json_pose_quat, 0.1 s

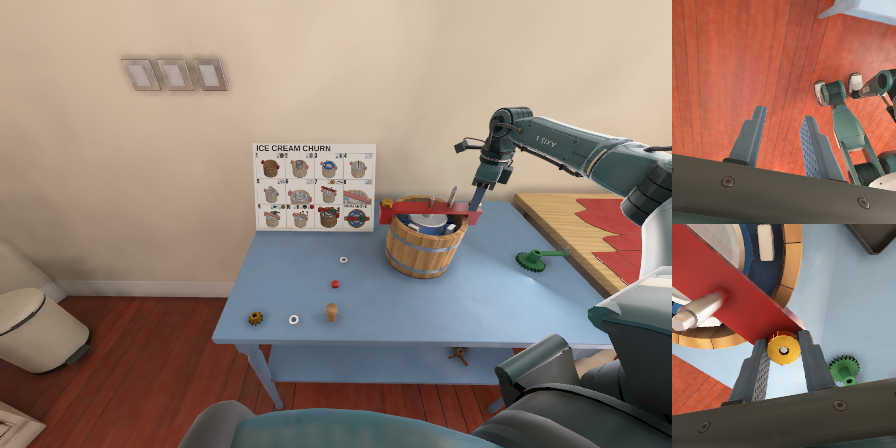R 456 -591 200, -1 0 -100, 52 -85 0, 29. L 387 331 331, 0 0 -100, -44 -90 0, 34. Base. Head -23 39. Camera 108 -34 563, 72 -30 -63, -39 -92 0
{"right": {"position": [0.456, -0.591, 0.200], "rotation": [0.001, -0.963, -0.271, 0.004], "gripper": 0.029}, "left": {"position": [0.387, 0.331, 0.331], "rotation": [0.001, -0.974, 0.225, 0.001], "gripper": 0.034}, "base": [0.000, 0.000, 0.000], "head": [-0.401, 0.680]}

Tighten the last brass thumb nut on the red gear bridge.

{"right": {"rotation": [0.001, -0.964, -0.267, 0.004], "gripper": 0.044}, "head": [-0.400, 0.680]}
